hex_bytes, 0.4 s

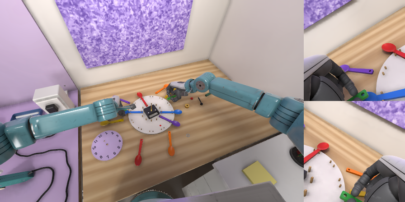R 99 542 459, -29 95 -11, -46 -3 89, 1, tips 18 34 106, 19 56 108, 7 45 64. L -146 543 377, 19 98 11, 39 3 -92, 1, tips 18 -34 107, 19 -55 108, 7 -44 63. Base. Head -9 51. Camera 579, 0 78 63, 100 0 0

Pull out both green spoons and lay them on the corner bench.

64C8448EF7FC80081CFFF80081A7F38067D87E98008007F45F76C79197B881790CFFF800800800800800800800800800800800800800800
